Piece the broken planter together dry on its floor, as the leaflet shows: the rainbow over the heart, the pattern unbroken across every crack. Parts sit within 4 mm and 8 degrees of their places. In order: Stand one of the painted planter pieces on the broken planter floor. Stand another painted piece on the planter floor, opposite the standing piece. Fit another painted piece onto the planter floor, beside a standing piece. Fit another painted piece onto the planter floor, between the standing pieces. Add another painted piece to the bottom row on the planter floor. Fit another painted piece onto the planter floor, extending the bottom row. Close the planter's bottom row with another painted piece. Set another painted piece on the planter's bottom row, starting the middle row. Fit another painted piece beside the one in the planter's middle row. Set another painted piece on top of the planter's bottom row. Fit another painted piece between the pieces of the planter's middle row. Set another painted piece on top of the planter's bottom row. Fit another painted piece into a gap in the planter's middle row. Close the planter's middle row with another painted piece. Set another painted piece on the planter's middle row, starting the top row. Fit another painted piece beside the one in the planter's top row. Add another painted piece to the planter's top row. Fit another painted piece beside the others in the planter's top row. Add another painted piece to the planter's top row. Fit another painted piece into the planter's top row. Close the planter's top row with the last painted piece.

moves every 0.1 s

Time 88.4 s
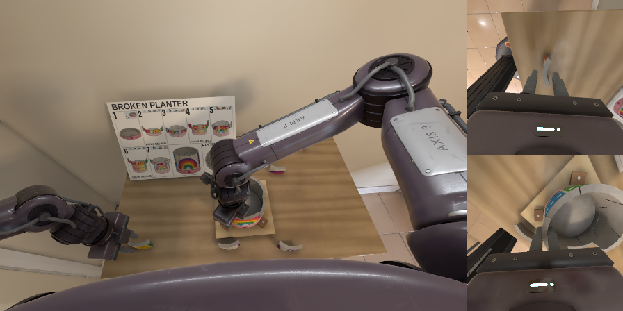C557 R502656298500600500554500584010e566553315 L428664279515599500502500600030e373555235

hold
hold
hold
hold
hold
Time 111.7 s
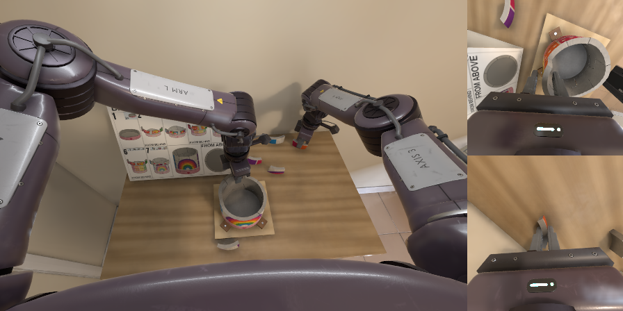C557 R574674382498600501456500410010e574569311 L505647328500600500531500405030e446538304

hold
hold
R499481497 L499490499
R498461496500502500500 L497481498
R496441492500509500500 L488474494
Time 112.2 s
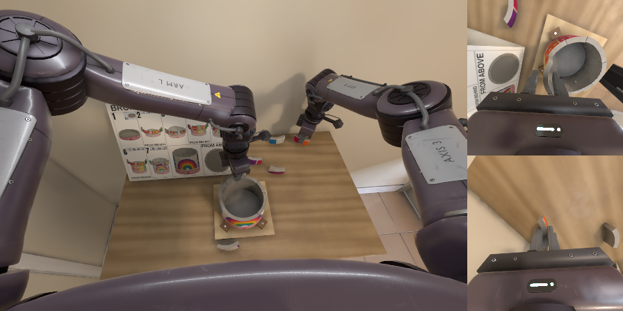C557 R574663381498600502454500411010e580562310 L504642327500600500531500405030e444536303

R491434486500516500500 L475472488500502500500
R484449481499526500500 L457479481500504500500
R477471477499537500500 L443490476500505500500
R472488473499546500500 L435498474500506500500
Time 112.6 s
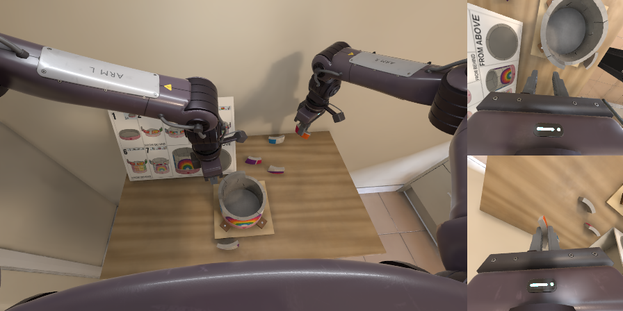C557 R566644373498600503419500442010e593550307 L484635320500600500525500403030e426528299

R470496471499551500500 L433500473499507500500
R470500469499553500500 L433500472499506500500
R470499469499554500500e502508498 L434501472500506500500
R470499469499555500500e499508500 L434508471500506500500e441520454
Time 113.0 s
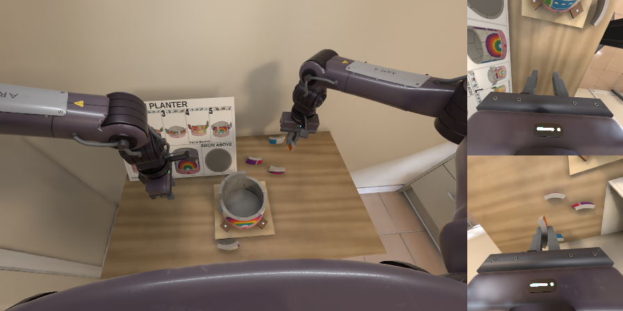C557 R553644360500600502402500519010e598553304 L455635308501600500515500401030e400527283

R469499469500555500500e497510502 L436518472500506501500e444535451
R469500469500555500500e495512502 L444535476499505501500e458545457
R469500470499554501500e494512502 L457546482499504500500e472549465
R471500471499554501500e491511504 L474546489500503501500e487540482
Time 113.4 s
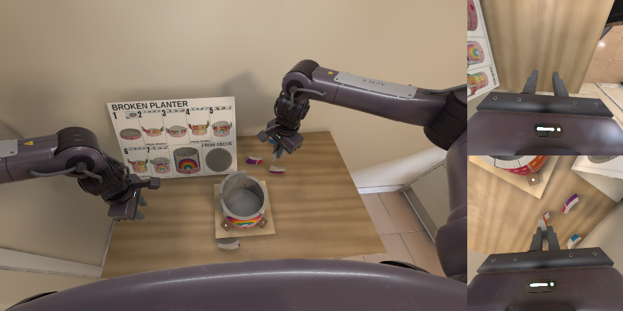C557 R540644347501600501448499586010e598558305 L433652299501600499508499400030e380545263

R472500471499553501500e490509505 L489538495e497526496
R473500471500551501500e488498507 L499522498e501515503
R474499472500549501500e486483509 L501506499
R477498476500544501500e485479509
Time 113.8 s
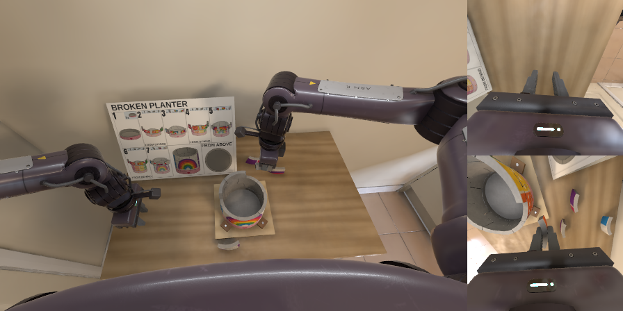C557 R529644336500600501513499599010e593556307 L432660298500600500507500400030e379553261

R480499479499537501500e485481509 L501499499
R486500485499526501500e487484506 Le502499505
R493500492500515500500e491486504
R498499495500507500500e494494502
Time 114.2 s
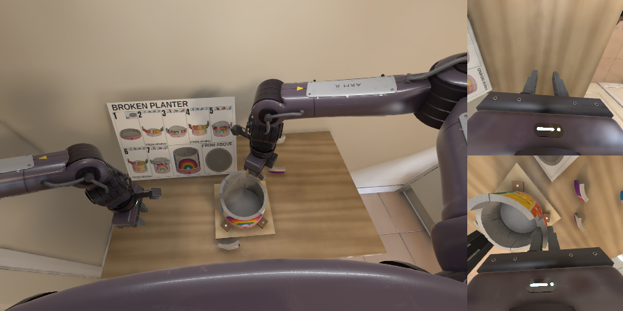C557 R522644330500600500552500585010e588549310 L432660298500600500507500400030e380552262

R500499498500503500500e499498501
L501499499
R501499499
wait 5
R503500500 L502499499
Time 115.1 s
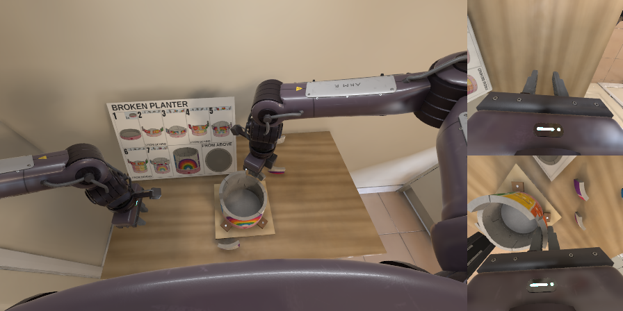C557 R522644330500600500554500584010e588548310 L432660298500600500507500400030e379552262

L503499499
R502500500
hold
hold
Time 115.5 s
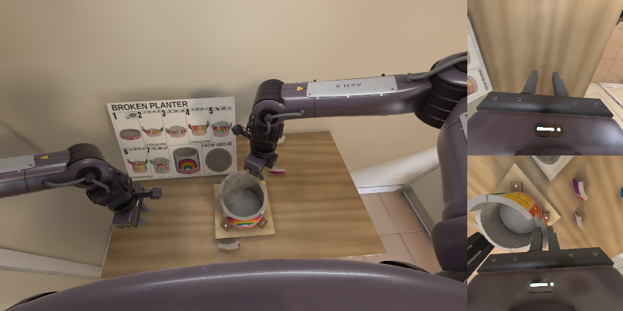C557 R523644330500600500554500584010e588548309 L432660298500600500507500400030e380552263

R500499498
R499499496
R498500494
R497500494
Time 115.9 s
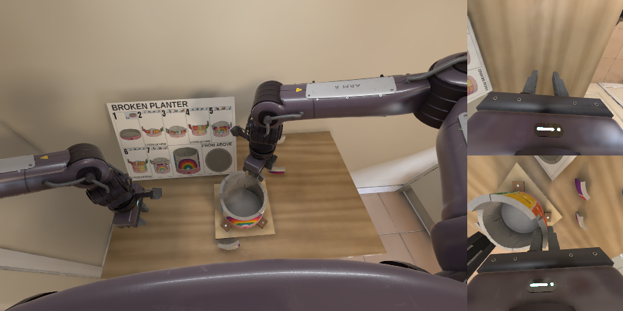C557 R522645329500600500554500584010e588549310 L432660298500600500507500400030e380552263

R497501494500499500500
R498502494
R499502496
R500501498
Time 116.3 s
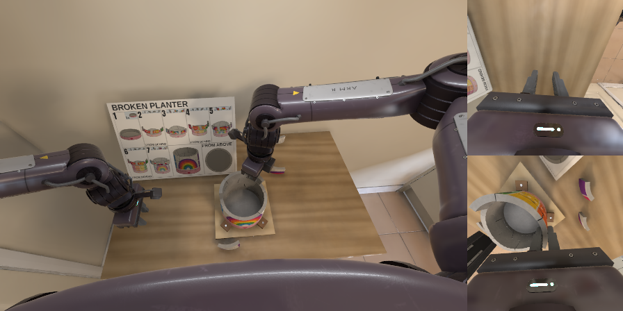C557 R521645327500600500553500585010e587549310 L432660298500600500507500400030e380552263

R501501498
R501502499500500501520
R501501499
hold
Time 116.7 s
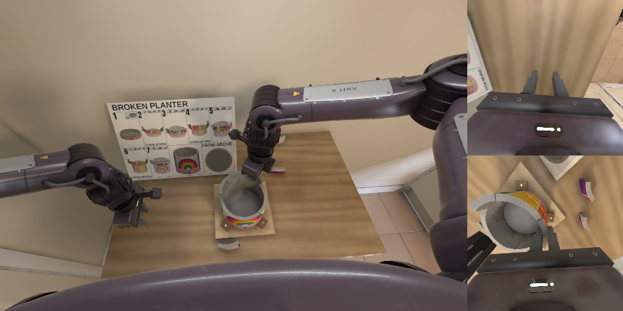C557 R521646327500600500553500585010e587550310 L432660298500600500507500400030e380552263

hold
hold
hold
hold
hold
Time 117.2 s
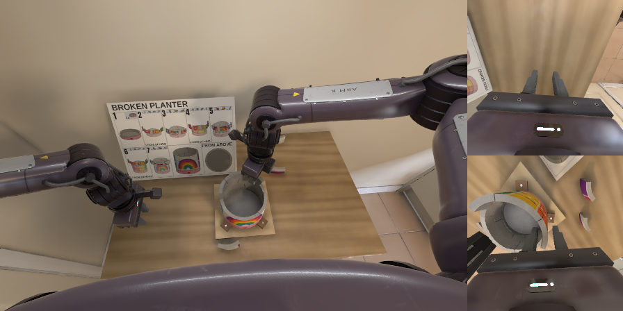C557 R521646327500600500553500585030e587550310 L432660298500600500507500400030e380552263

R501494499
R501488499
R501484500e497485500
R502483504500498500500e498478499 Le500502500
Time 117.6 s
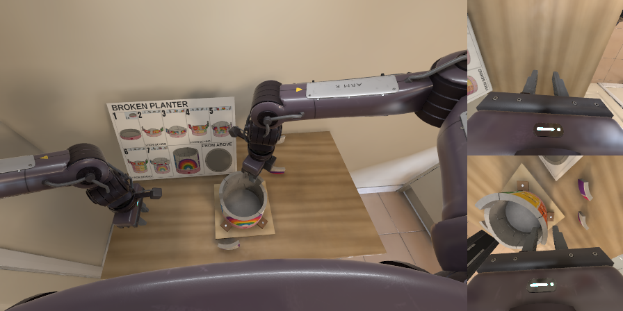C557 R521642327500600500553500585030e588547310 L432660298500600500507500400030e380552263

R504488523501489502500e501484498
R508497545502479505500e501496499
R511515561502473507500e499509502
R512533564502471508500
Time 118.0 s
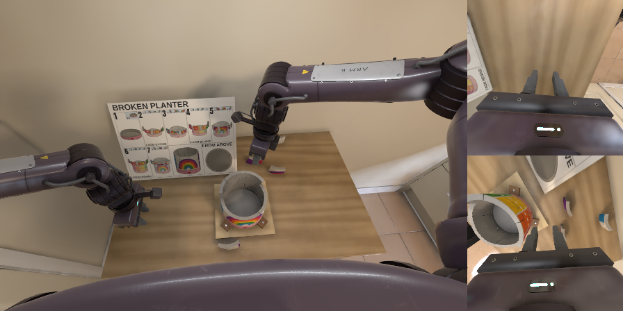C557 R523642345493600501528501596030e588544310 L433660299500600500507500400030e380553263

R509546549502476506500
R505549530502485504500
R503540512502493502500
R501526502
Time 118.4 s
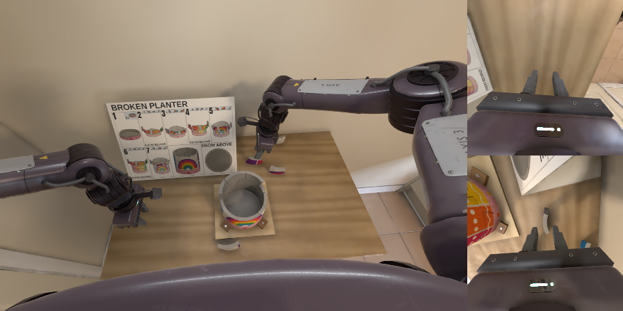C557 R526661360486599500503501600030e580555312 L433660298500600500507500400030e379553262

R501513498
hold
hold
R500505499
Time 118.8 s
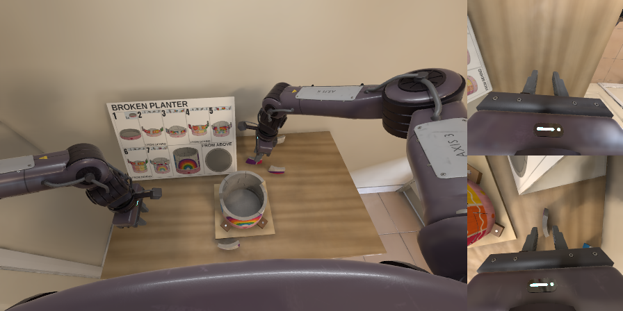C557 R526664361486599501503500600030e580557312 L432660298500600500507500400030e379553262

R499511498
R498515498
R498518498500500500470
R498516499
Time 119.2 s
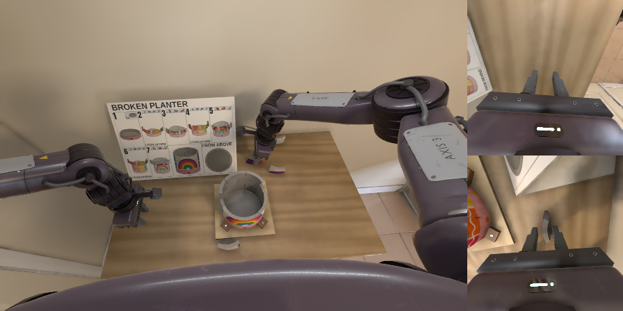C557 R525671360486599500503500600030e577561313 L432660298500600500507500400030e379553262

R499511499
R500505499
hold
hold
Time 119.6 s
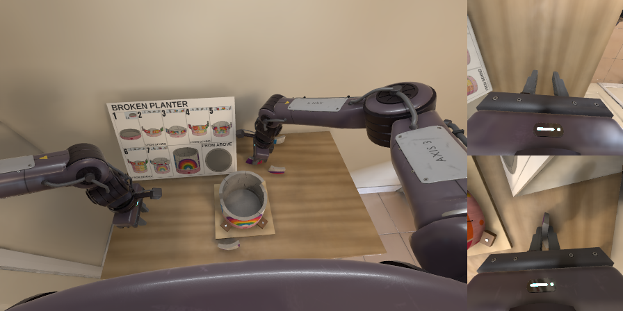C557 R524674360486599501503500600010e575563313 L432660298500600500507500400030e379553262

hold
hold
R501487499e500490501
R501471498
R502450494500495500500
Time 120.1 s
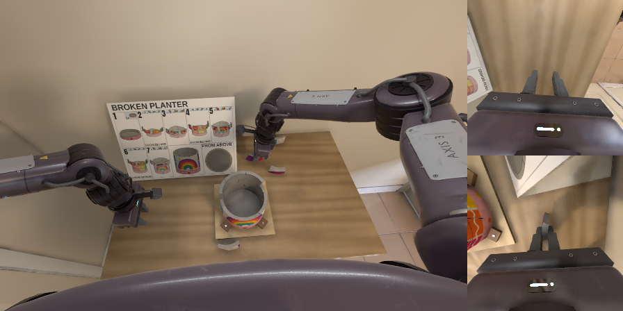C557 R525666360486599500502500600010e578559312 L432660298500600500507500400030e380553262

R504435486500487499500
R507428473500472498500e518450492
R510431459500457496500
R512449451501449496500
